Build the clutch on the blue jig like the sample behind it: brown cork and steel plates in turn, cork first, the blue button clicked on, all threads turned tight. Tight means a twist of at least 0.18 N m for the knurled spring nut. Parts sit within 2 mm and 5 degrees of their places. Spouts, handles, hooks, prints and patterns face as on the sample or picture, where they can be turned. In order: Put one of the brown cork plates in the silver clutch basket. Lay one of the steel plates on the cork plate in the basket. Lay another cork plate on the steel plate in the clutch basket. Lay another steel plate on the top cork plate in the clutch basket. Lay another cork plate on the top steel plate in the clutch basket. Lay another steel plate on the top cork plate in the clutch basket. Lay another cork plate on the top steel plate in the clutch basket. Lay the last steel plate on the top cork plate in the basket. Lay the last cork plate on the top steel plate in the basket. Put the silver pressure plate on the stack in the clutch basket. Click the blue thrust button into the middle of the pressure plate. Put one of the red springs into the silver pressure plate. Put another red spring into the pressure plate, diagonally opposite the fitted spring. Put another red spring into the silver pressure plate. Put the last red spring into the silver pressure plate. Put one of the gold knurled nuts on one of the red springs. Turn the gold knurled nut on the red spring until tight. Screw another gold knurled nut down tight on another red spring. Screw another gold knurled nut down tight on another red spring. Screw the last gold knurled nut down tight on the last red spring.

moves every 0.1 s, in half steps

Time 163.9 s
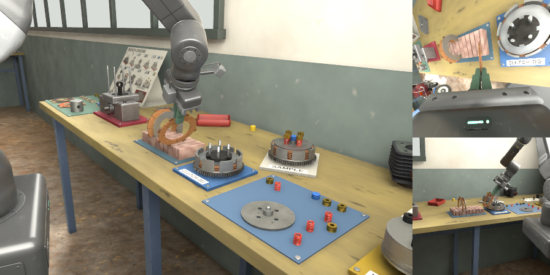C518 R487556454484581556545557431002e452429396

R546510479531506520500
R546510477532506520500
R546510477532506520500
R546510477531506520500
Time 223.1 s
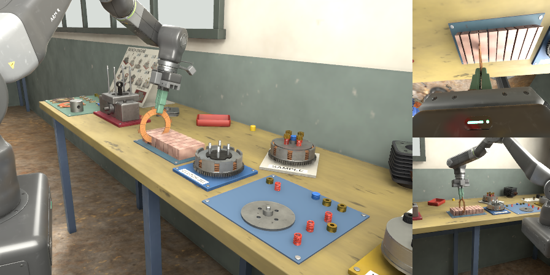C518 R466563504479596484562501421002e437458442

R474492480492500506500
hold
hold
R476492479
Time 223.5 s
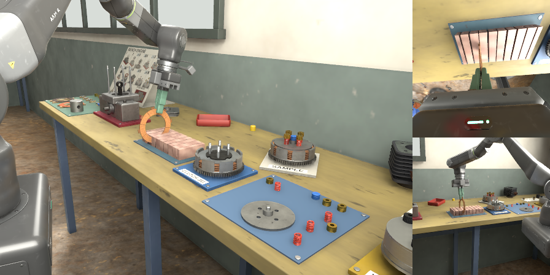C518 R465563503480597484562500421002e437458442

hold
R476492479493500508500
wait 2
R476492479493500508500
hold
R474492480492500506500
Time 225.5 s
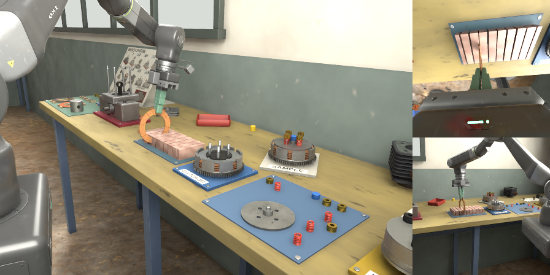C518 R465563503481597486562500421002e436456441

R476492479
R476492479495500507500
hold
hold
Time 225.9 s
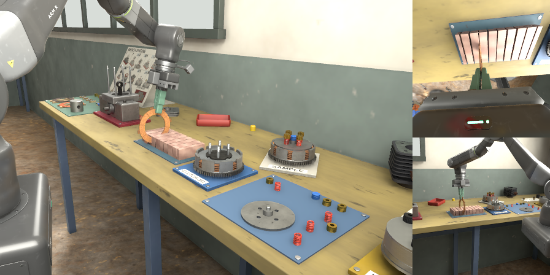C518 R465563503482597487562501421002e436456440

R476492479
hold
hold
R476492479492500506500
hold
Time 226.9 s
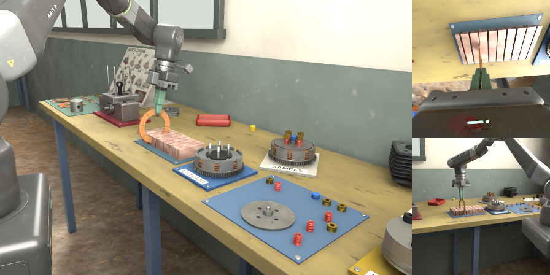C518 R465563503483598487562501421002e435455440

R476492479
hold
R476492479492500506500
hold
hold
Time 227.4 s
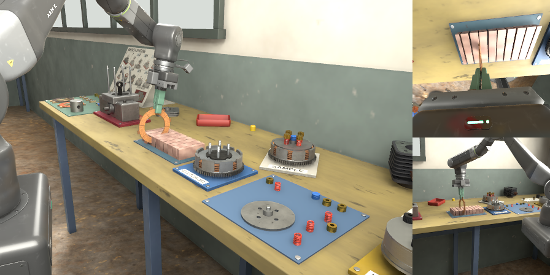C518 R465563503483598487562500421002e435455440

hold
R476494479
R476494479495500507500
hold
hold
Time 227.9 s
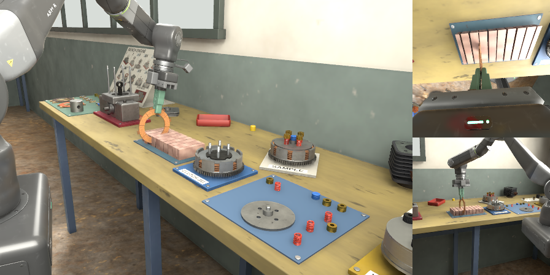C518 R465563503483598488562501422002e435455440

R476494479
hold
hold
R476494479492500506500
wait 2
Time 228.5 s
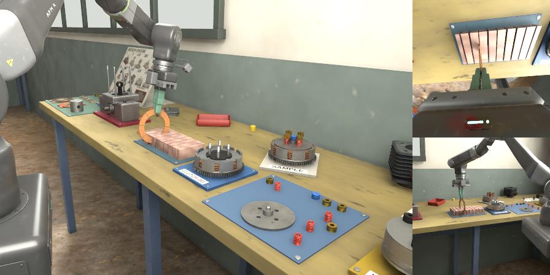C518 R464563503484598488562500421002e435454440

R474494480495500507500
hold
hold
R476494479
hold
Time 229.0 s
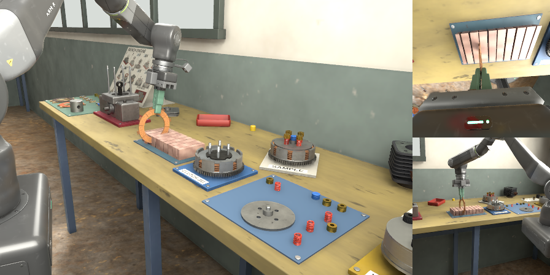C518 R464563502485598489562501421002e435454439

R475494477
R473494478494500505500
hold
hold
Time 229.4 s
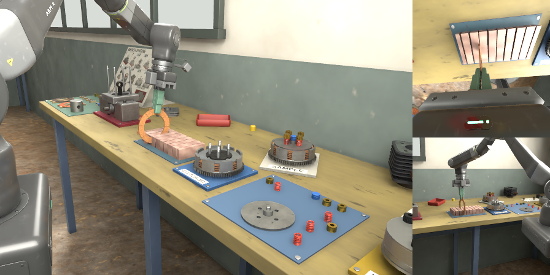C518 R464563502485598489562500421002e434453439

hold
hold
hold
hold
hold
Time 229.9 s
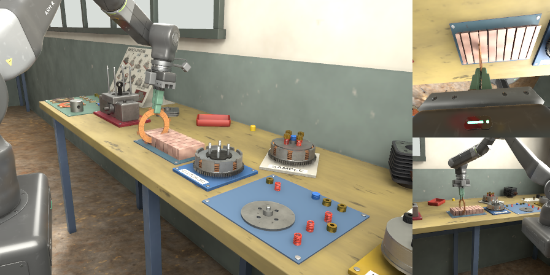C518 R464563502486598490562500421002e434453439

R476494479493500508500
hold
hold
hold
R476494479493500508500
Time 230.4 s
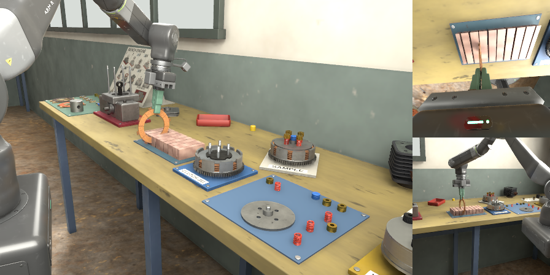C518 R464563502486599490562501421002e434453439

hold
hold
hold
R476494479493500508500
hold
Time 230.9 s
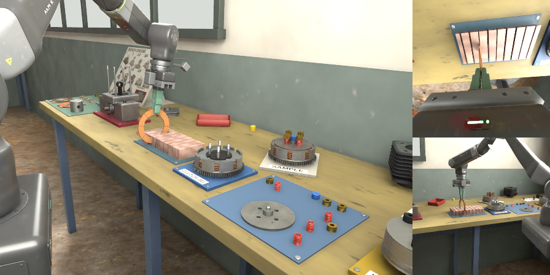C518 R464563502487599490562501422002e433452438

hold
hold
R476494479
R476494479493500508500
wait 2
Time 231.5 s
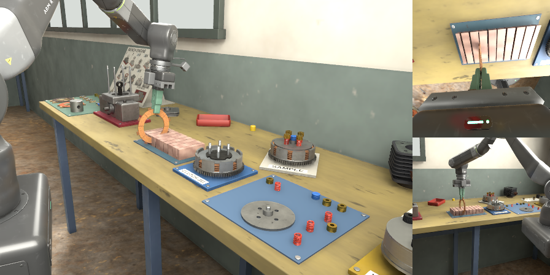C518 R464563502487599491562501422002e433452438

hold
R476494479492500506500
hold
R476494479494500505500
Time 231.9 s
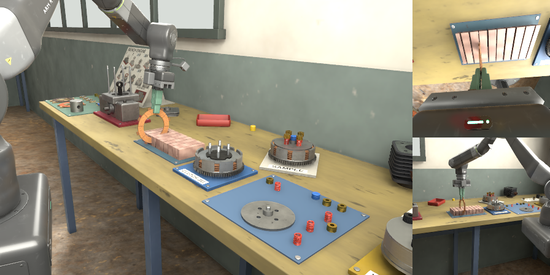C518 R463563502488599491562500422002e433452438

hold
R476494479
hold
R476494479
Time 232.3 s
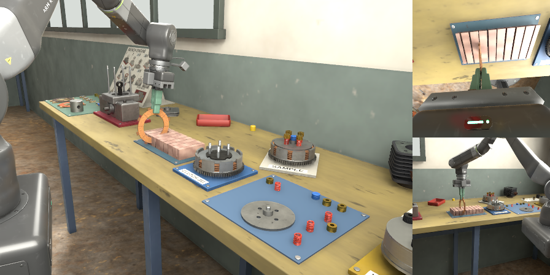C518 R463563502488599491562500422002e433452438

hold
R476494479
R476494479495500507500
hold
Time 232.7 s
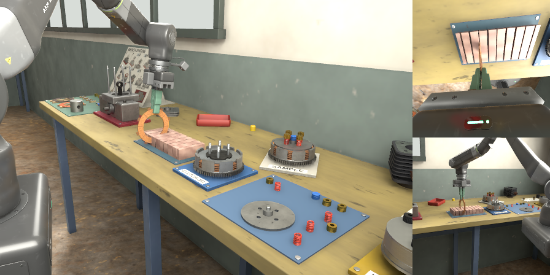C518 R463562502489599492562501422002e433451437

R476494479494500505500
hold
R476494479
hold
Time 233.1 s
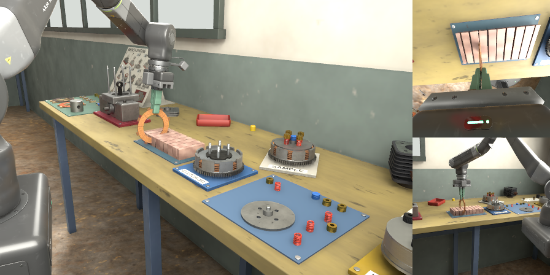C518 R463562502489599492562500422002e432451437

R476494479
hold
R476494479494500505500
hold
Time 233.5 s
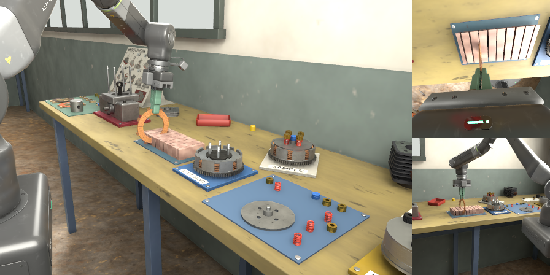C518 R463562501490599492562500422002e432451437

R476494479
hold
hold
R476494479
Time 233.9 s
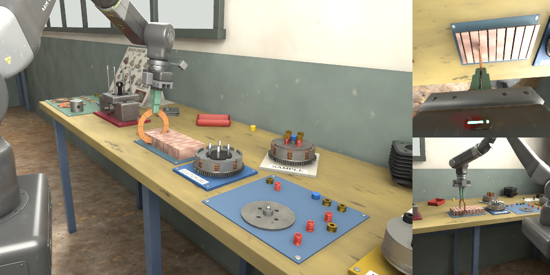C518 R463562501490599493562500422002e432450437

hold
R476494479494500505500
hold
R476496479
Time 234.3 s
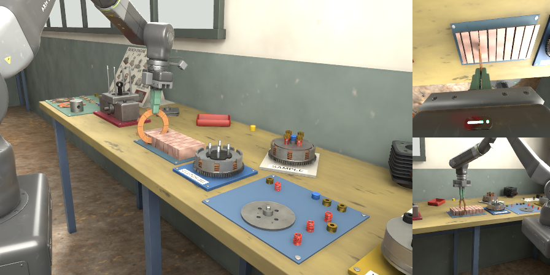C518 R463562501491599493562500422002e432450437

hold
R476496479
R476494479495500507500
hold
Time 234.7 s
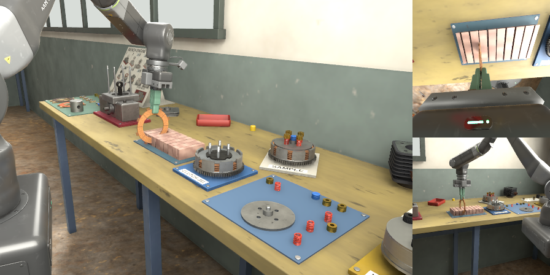C518 R463562501491599493562501422002e432450437

R476496479494500505500
hold
R476496479
hold
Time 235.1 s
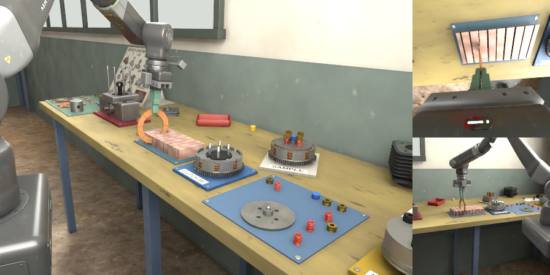C518 R463562501491599494562500422002e431450436

R476496479
R476496479494500505500
hold
R476496479
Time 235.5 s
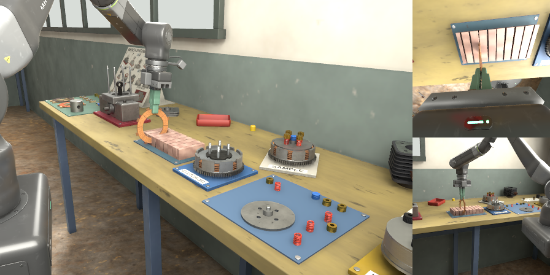C518 R462562501492599494562500422002e431449436

hold
R476496479
R476496479495500507500
hold
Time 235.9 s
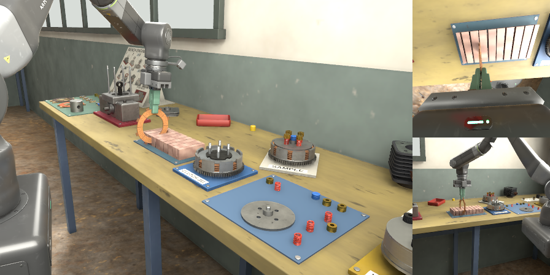C518 R462562501492600494562501422002e431449436

R476496479
hold
hold
R476496479494500505500
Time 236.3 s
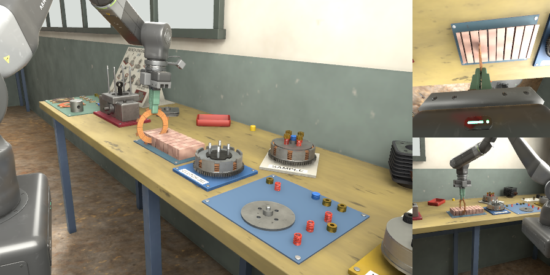C518 R462562501493600495562501422002e431449436

hold
R476496479
hold
R476496479
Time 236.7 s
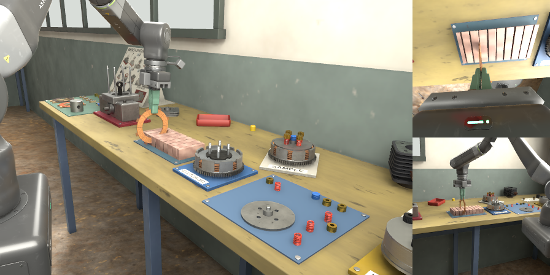C518 R462562501493600495562500422002e431449436

hold
R476496479494500505500
hold
R476496479
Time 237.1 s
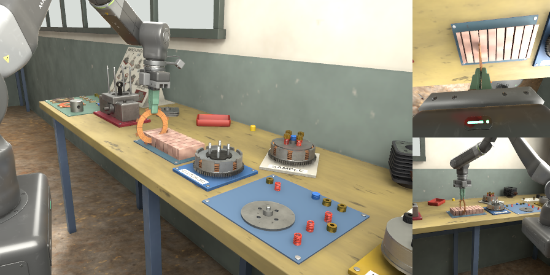C518 R462562501494600495562500422002e430448435

hold
R476496479
R476496479495500507500
hold
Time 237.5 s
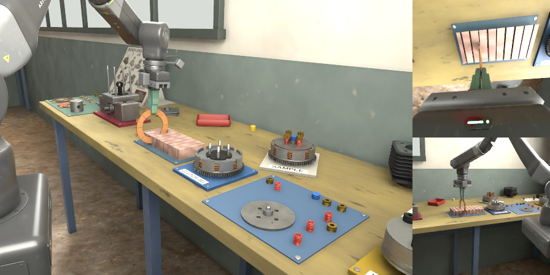C518 R462562501494600496562501422002e430448435

R476496479
R476496479494500505500
hold
R476496479
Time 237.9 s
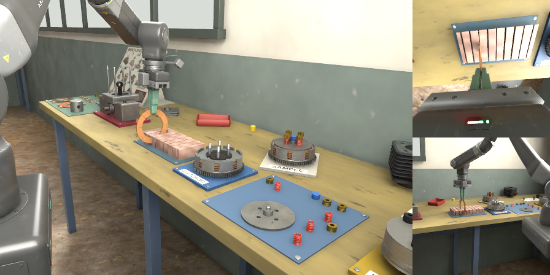C518 R462562500495600496562500422002e430448435

hold
R476496479
hold
R476496479
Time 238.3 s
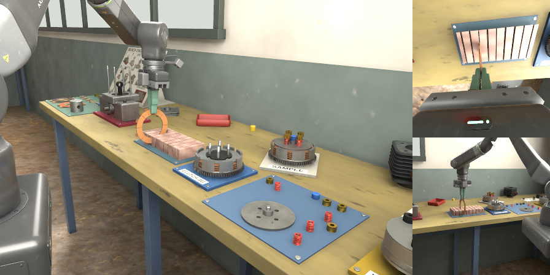C518 R462562500495600497562500422002e430447435

hold
hold
R476496479494500505500
hold
